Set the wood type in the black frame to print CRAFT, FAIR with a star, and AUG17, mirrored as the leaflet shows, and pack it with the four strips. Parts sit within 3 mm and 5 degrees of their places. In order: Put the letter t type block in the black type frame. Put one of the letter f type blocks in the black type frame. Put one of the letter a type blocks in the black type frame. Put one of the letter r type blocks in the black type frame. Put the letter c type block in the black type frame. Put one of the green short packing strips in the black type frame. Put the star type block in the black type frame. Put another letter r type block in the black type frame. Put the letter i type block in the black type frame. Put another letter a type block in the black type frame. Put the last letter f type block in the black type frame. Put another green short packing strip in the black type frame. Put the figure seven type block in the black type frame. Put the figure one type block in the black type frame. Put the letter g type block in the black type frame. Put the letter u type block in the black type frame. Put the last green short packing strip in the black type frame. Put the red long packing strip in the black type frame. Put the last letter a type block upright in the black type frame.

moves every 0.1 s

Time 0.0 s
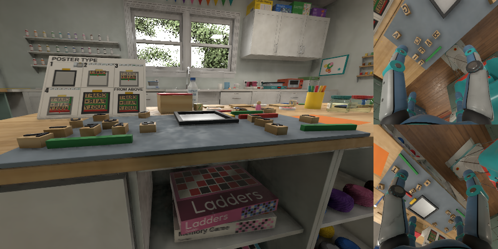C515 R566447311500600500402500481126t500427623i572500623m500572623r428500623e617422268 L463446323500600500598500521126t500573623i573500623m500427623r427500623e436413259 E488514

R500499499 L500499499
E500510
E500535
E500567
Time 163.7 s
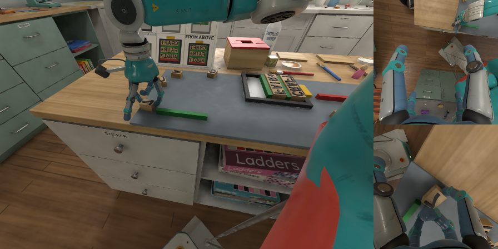C545 R471562337500600500531500595068t500402605i525500626m500483579r476500624e543501340 L419435294500600500573500568126t500573623i573500623m500427623r427500623e426414231 E458545

hold
R500495500
R500489500
R501480499
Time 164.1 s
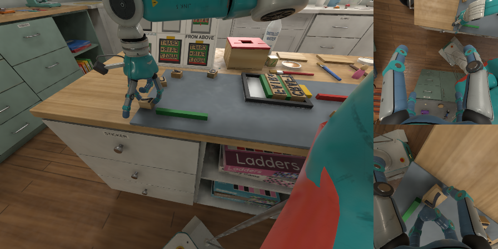C545 R471559337500600500531500595068t500402605i526500626m500483579r478500623e543500340 L419435295500600500573500568126t500573623i573500623m500427623r427500623e426414231 E458545

R502475500
R508481503500499499500
R517490507
R531496513499499499500
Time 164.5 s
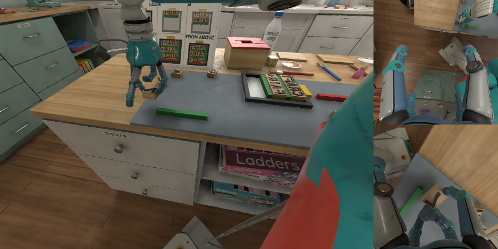C545 R477553339501600500530500595068t500402605i526500626m500483579r478500623e547496343 L419435295500600500573500568126t500573623i573500623m500427623r427500623e426414231 E458545

R543498520499499498500
R550498523499498498500
R552499524499498498500
R552499524500498498500
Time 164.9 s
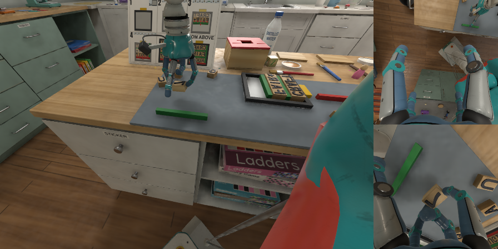C545 R499553350504600499528500596068t500402605i526500626m500483579r478500623e566492345 L419435294500600500573500568126t500573623i573500623m500427623r427500623e426414231 E458545

R553499524500498498500
R552499523499498498500
R552499524499498497500
R552499524500498497500
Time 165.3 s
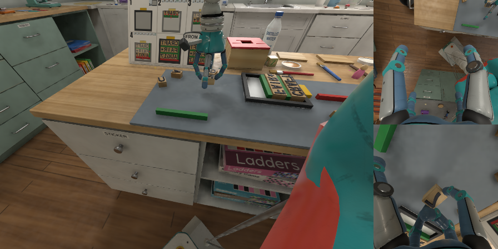C545 R522553361507600498524500597068t500402605i527500626m500483579r478500623e584484343 L419435294500600500573500568126t500573623i573500623m500427623r427500623e426414231 E458545

R552499524500499498500
R552498524499499498500
R553498524499498498500
R552499524500498498500
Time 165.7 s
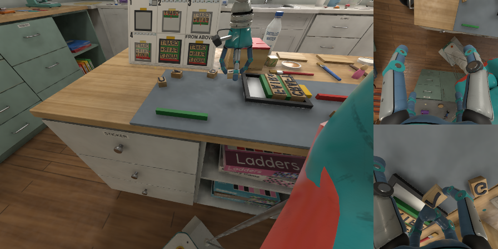C545 R545552372510599497522500598068t500402605i527500626m500483579r478500623e597476338 L419435294500600500573500568126t500573623i573500623m500427623r427500623e426414231 E458545

R551499524500498497500
R547499522
R541500519500498498500
R528500512
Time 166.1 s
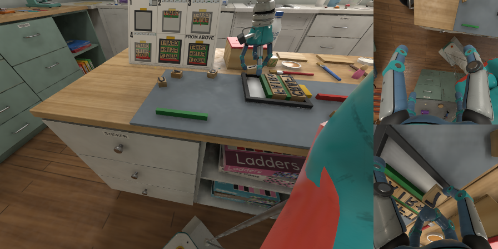C545 R564553381514599498519500598068t500402605i527500626m500483579r478500623e603471335 L419435294500600500573500568126t500573623i573500623m500427623r427500623e426414231 E458545

R514499506
R505499502
hold
hold
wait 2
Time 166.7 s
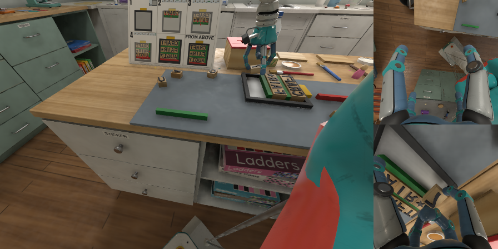C545 R567553382514599498519500598068t500402605i527500626m500483579r478500623e604470334 L419435294500600500573500568126t500573623i573500623m500427623r427500623e426414231 E458545

R502499499501501502500
R504500499502501503500
R504503499502501502500
R503506499
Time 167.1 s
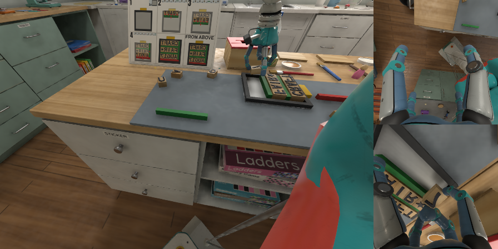C545 R568554382511599500520498598068t500402605i527500626m500483579r478500623e605469333 L419435294500600500573500568126t500573623i573500623m500427623r427500623e426414231 E458545

R502510500500500501500
R502512500
R502509499
R502506499
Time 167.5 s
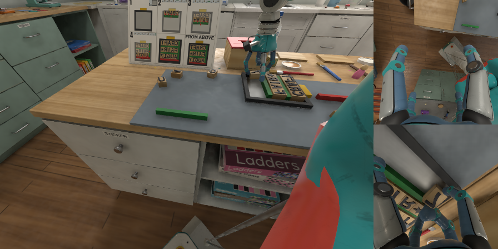C545 R568559382510599499520499598068t500402605i527500626m500483579r478500623e605472333 L419435294500600500573500568126t500573623i573500623m500427623r427500623e426414231 E458545

R502502500
hold
R501499501
R501499501
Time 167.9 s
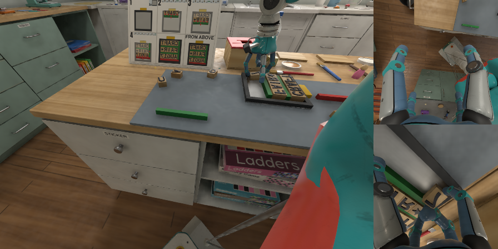C545 R569560382510599499520498598068t500402605i527500626m500483579r478500623e605473334 L419435294500600500573500568126t500573623i573500623m500427623r427500623e426414231 E458545

hold
hold
Ri506500500r494500500
Ri509500500r491500500
Ri511500500r489500500
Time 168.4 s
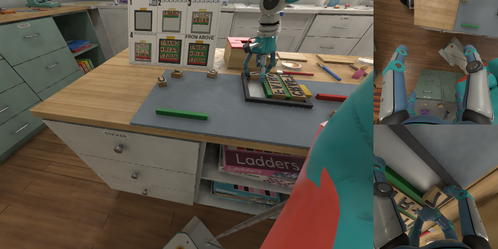C545 R569560382510599499520498598068t500402605i530500626m500483579r475500623e605473334 L419435294500600500573500568126t500573623i573500623m500427623r427500623e426414231 E458545

Ri505500500r494500500
R500498500i502500500r501500500
R500499500i499500500r505500501
Ri498500500r506500501
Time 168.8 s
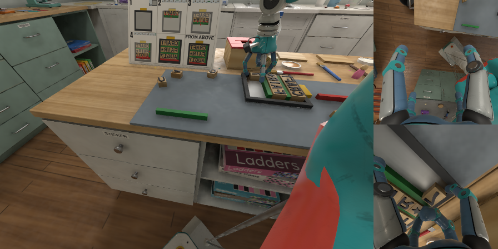C545 R569560383510599499520498598068t500402605i533500626m500483579r472500623e605473334 L419435294500600500573500568126t500573623i573500623m500427623r427500623e426414231 E458545

Ri496500500r504500500
Ri497500500r501500500
Ri499500500r499500499
Ri501500500
Ri502500499r499500500
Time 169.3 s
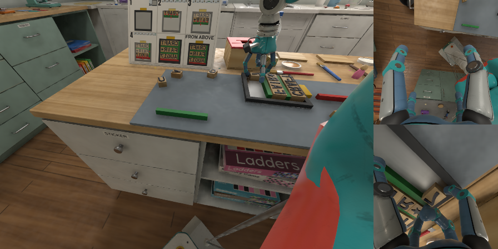C545 R569560383510599499520498598068t500402605i530500626m500483579r475500623e604473334 L419435294500600500573500568126t500573623i573500623m500427623r427500623e426414231 E458545

R500498499i502500498
R500494499i502500498
R502489498500501500500i502500499
R506485493500504500500
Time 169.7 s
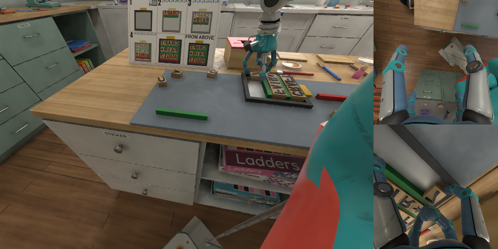C545 R569558382510599499521499598068t500402605i532500624m500483579r474500623e605471333 L419435294500600500573500568126t500573623i573500623m500427623r427500623e426414231 E458545

R511484485500509501500
R520488470500517502500
R529494458500525502500
R533498451501529502500
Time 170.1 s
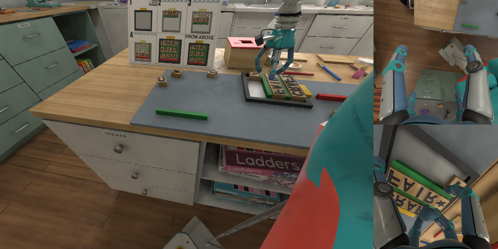C545 R577553370508600498544499590068t500402605i532500624m500483579r474500623e612458327 L419435294500600499573500568126t500573623i573500623m500427623r427500623e426414231 E458545

R533499449501530502500
R534499448501530502500
R534499449501530502500
R535498449501530502500
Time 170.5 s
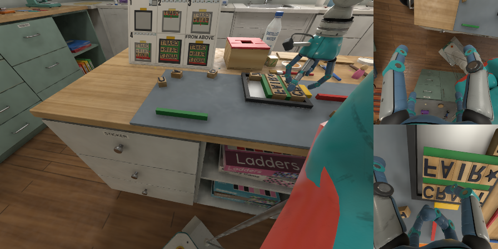C545 R592553348504600497580499561068t500402605i532500624m500483579r474500623e611438319 L419435294500600499573500568126t500573623i573500623m500427623r427500623e426414231 E458545

R534499450502530502500
R531499453502528502500
R528499458502525501500
R519499472501517500500
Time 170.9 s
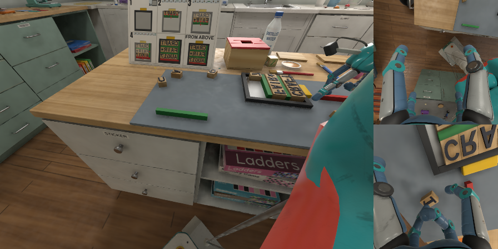C545 R606553327500600500598500522068t500402605i532500624m500483579r474500623e607428316 L419435294500600500573500568126t500573623i573500623m500427623r427500623e426414231 E458545

R509499485500508500500
R503499494500503500500e501500499
R501499498
hold
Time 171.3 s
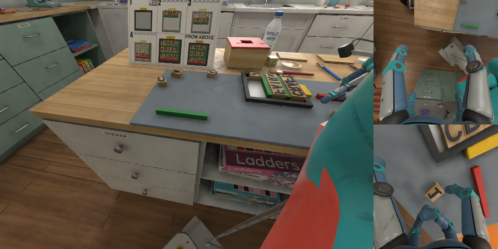C545 R608553323500600500599500514068t500402605i532500624m500483579r474500623e606427316 L419435294500600500573500568126t500573623i573500623m500427623r427500623e426414231 E458545

hold
hold
R501501498
R501503496e510505495
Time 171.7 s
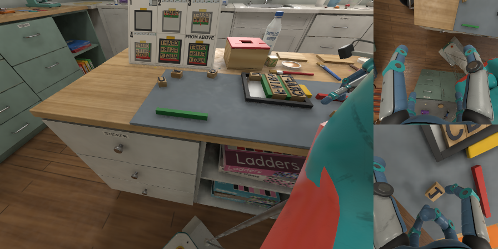C545 R609553322500600500599500515068t500402605i532500624m500483579r474500623e606428316 L419435294500600500573500568126t500573623i573500623m500427623r427500623e426414231 E458545

R501508496
R501512497500499500500
R501514498
R500513499
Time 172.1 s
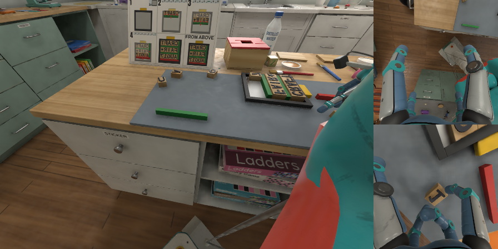C545 R609559321500600500599500515068t500402605i532500624m500483579r474500623e613433314 L419435295500600500573500568126t500573623i573500623m500427623r427500623e426414231 E458545

R500509500
R500504500
hold
hold
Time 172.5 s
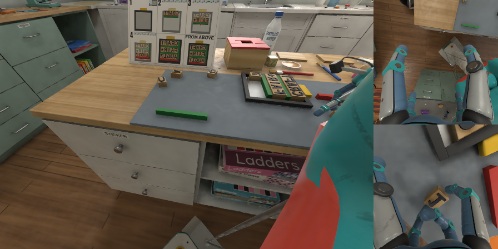C545 R609561321500600500599500515068t500402605i532500624m500483579r474500623e614436315 L419435294500600500573500568126t500573623i573500623m500427623r427500623e426414231 E458545

Ri491500500r508500500
Ri489500500
Ri490500499
Ri489500498r507500499
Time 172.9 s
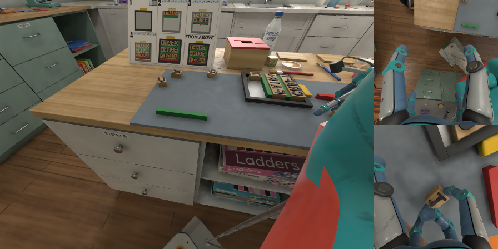C545 R609561322500600500599500515068t500402605i528500625m500483579r477500625e614436315 L419435294500600500573500568126t500573623i573500623m500427623r427500623e426414231 E458545

Ri487500497r511500497
Rr514500495
Rr517500492
Rr519500491
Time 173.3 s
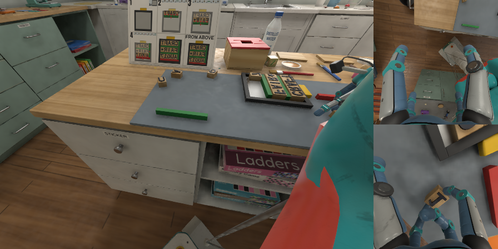C545 R609561321500600500599500515068t500402605i528500625m500483579r479500624e614436315 L419435294500600500573500568126t500573623i573500623m500427623r427500623e426414231 E458545

Rr519500491
hold
hold
R501496500
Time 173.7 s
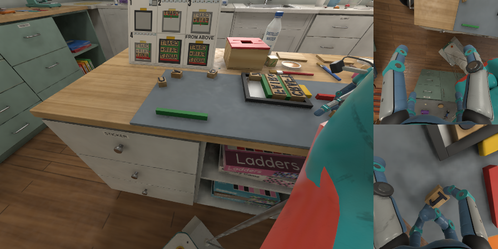C545 R609561321500600500599500515068t500402605i529500626m500483579r480500624e614436315 L419435294500600500573500568126t500573623i573500623m500427623r427500623e426414231 E458545

R501490500
R500481499
R499476500
R496482506500496500500
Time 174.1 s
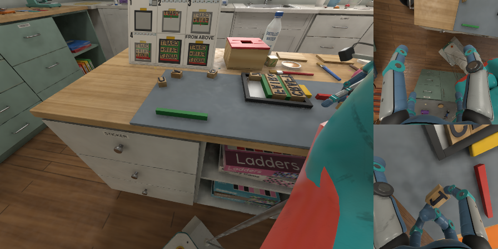C545 R609553322500600500599500516068t500402605i530500626m500483579r481500623e609429314 L419435294500600500573500568126t500573623i573500623m500427623r427500623e426414231 E458545

R491491512499492500500e486493507
R482497523498484499500e500502501
R470498535497475500500e508509500
R465498541496472499500e511517504
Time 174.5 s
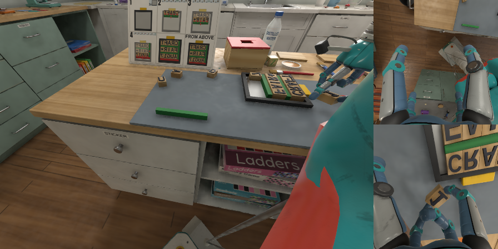C545 R599552334502600497590500543068t500402605i530500626m500483579r481500623e607428316 L419435294500600500573500568126t500573623i573500623m500427623r427500623e426414231 E458545

R464498544497470498500
R464499545498469498500
R465499544498469498500
R464499545498469498500
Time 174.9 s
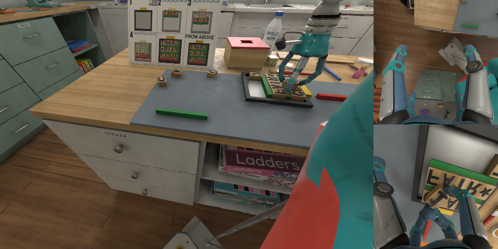C545 R583552354507600495561500580068t500402605i530500626m500483579r481500623e612442321 L419435294500600500573500568126t500573623i573500623m500427623r427500623e426414231 E458545

R464499544498470497500
R467499541499472496500
R471499536499475497500
R480499524500482498500
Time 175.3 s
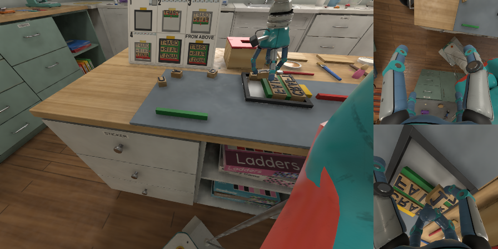C545 R569552371514599496525500597068t500402605i530500626m500483579r482500623e610464329 L419435295500600500573500568126t500573623i573500623m500427623r427500623e426414231 E458545

R489499513500490499500
R496499505
hold
R501499499501500500500
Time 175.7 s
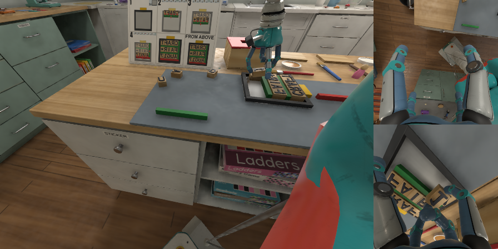C545 R567552373515599497519500598068t500402605i530500626m500483579r481500623e608469331 L419435294500600500573500568126t500573623i573500623m500427623r427500623e426414231 E458545

hold
hold
R501498500501500502500
R501499500502500504500
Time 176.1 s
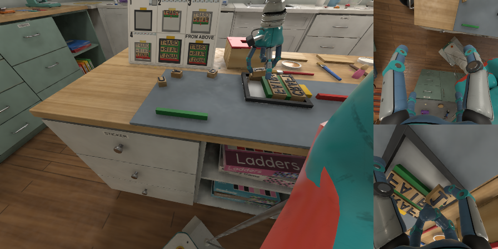C545 R567552373513599499519499598068t500402605i530500626m500483579r481500623e609468331 L419435295500600500573500568126t500573623i573500623m500427623r427500623e426414231 E458545

R501502499501501504500
R501506499501501504500
R501510500
R501512500
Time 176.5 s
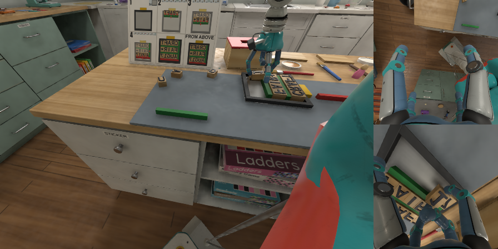C545 R567556373508600500520499598068t500402605i530500626m500483579r481500623e610468330 L419435294500600500573500568126t500573623i573500623m500427623r427500623e426414231 E458545

R502511499
R504508499
R503504499
R501501500
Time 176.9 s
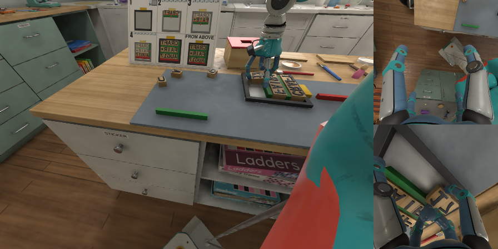C545 R568559373508600500520498598068t500402605i531500626m500483579r482500623e610470330 L419435294500600500573500568126t500573623i573500623m500427623r427500623e426414231 E458545

R501499501
R501499502
hold
hold
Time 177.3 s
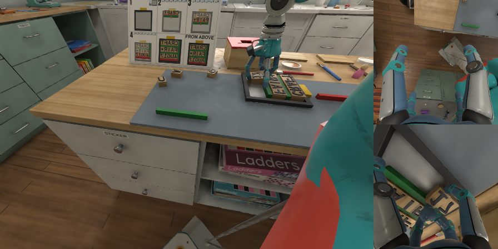C545 R568559374508600500520499598068t500402605i531500626m500483579r482500623e609471330 L419435294500600500573500568126t500573623i573500623m500427623r427500623e426414231 E458545

hold
Ri509500500r492500500
Ri513500500r490500499
Ri515500499r491500498
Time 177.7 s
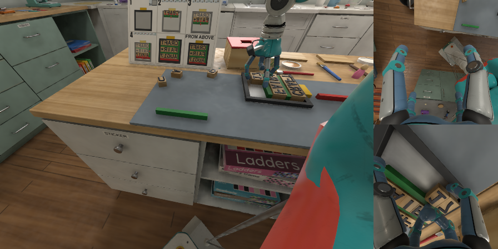C545 R568559374508600500520499598068t500402605i537500626m500483579r476500622e609471330 L419435295500600500573500568126t500573623i573500623m500427623r427500623e426414231 E458545

Ri508500499r494500500
Ri506500499r500500501
Ri502500500r503500501
Ri499500501r506500501
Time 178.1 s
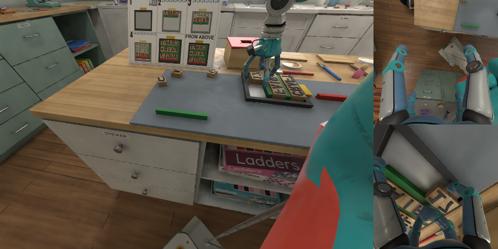C545 R568559374508600500520498598068t500402605i539500625m500483579r475500623e609471330 L419435294500600500573500568126t500573623i573500623m500427623r427500623e426414231 E458545

Ri497500502r506500501
Ri494500503r502500501
Ri494500502
Ri494500501r498500499
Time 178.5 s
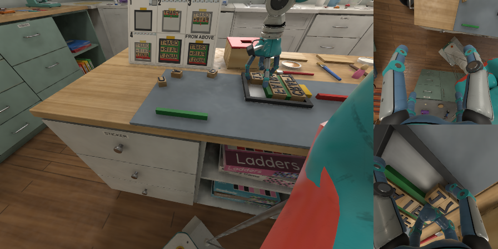C545 R568559374508600500520499598068t500402605i534500628m500483579r478500624e609471330 L419435294500600500573500568126t500573623i573500623m500427623r427500623e426414231 E458545

Ri499500499r498500499
R501498500i503500499r498500499
R501494500i505500497r499500500
R500489500i505500497
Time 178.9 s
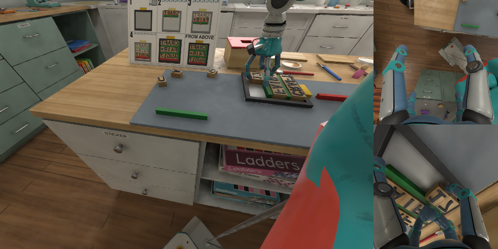C545 R568558374508600500520499598068t500402605i535500626m500483579r477500623e609470330 L419435294500600500573500568126t500573623i573500623m500427623r427500623e426414231 E458545

R496485501500505500500
R491483503500513501500
R482487506500525501500i502500499
R473493510500537501500i501500499
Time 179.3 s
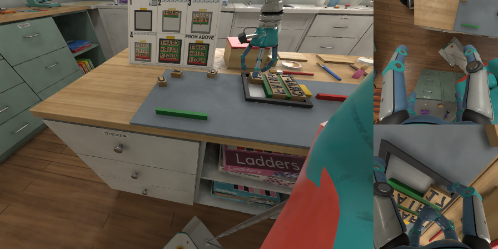C545 R562553376507600498547499588068t500402605i538500624m500483579r476500623e608470331 L419435294500600500573500568126t500573623i573500623m500427623r427500623e426414231 E458545

R467497512501545501500
R464499512501548501500
R464499512502549501500
R465499512502549501500
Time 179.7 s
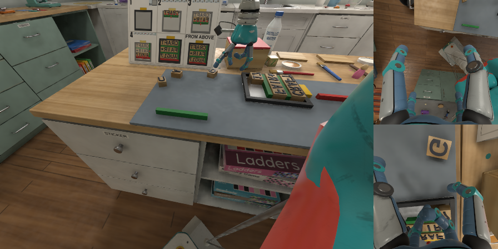C545 R546552382502600497594499534068t500402605i538500623m500483579r476500623e599479337 L419435294500600500573500568126t500573623i573500623m500427623r427500623e426414231 E458545

R465499512502549501500
R465499512502549500500
R467498511502545500500
R472498509502539500500
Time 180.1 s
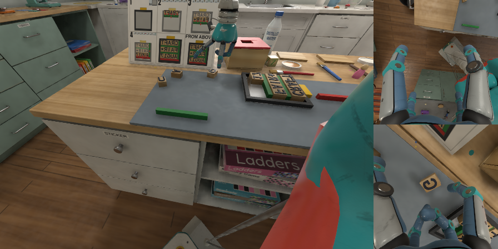C545 R531552387500600499594500465068t500402605i538500623m500483579r476500623e587486341 L419435295500600500573500568126t500573623i573500623m500427623r427500623e426414231 E458545

R482498505502526500500
R490498502501514500500
R497499501
R500499500500501500500
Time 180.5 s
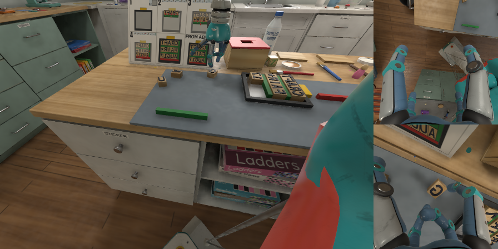C545 R527553388500600500585500448068t500402605i538500623m500483579r476500623e582488342 L419435294500600500573500568126t500573623i573500623m500427623r427500623e426414231 E458545

hold
hold
hold
R500500500
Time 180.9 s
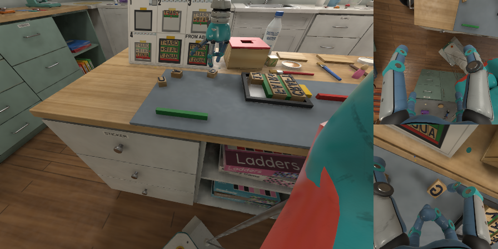C545 R527553388500600500585500448068t500402605i538500623m500483579r476500623e582488342 L419435294500600500573500568126t500573623i573500623m500427623r427500623e426414231 E458545

R500503500501499499500
R500508500
R500513500500499500500
R501515500
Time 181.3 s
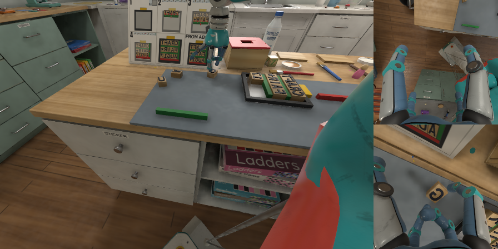C545 R527557388501600500586500449068t500402605i538500623m500483579r476500623e581490342 L419435295500600500573500568126t500573623i573500623m500427623r427500623e426414231 E458545

R501514500
R500510499
R500505499
hold
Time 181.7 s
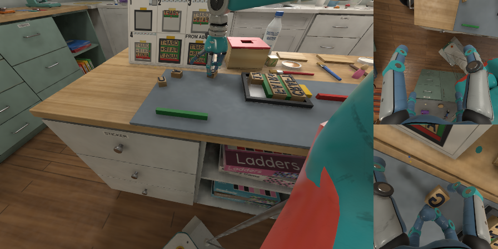C545 R527562388501600500586500449068t500402605i538500623m500483579r476500623e580492342 L419435294500600500573500568126t500573623i573500623m500427623r427500623e426414231 E458545

hold
hold
Ri487500500r507500500
hold
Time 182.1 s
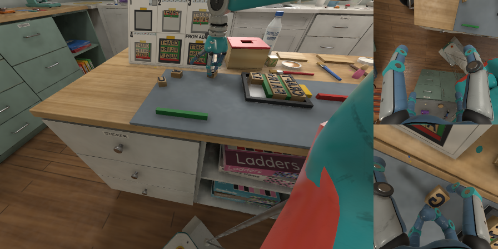C545 R527562388501600500586500449068t500402605i533500623m500483579r479500623e580492342 L419435294500600500573500568126t500573623i573500623m500427623r427500623e426414231 E458545

Ri487500500
Ri489500499r505500500
Ri485500498r508500499
Rr512500498
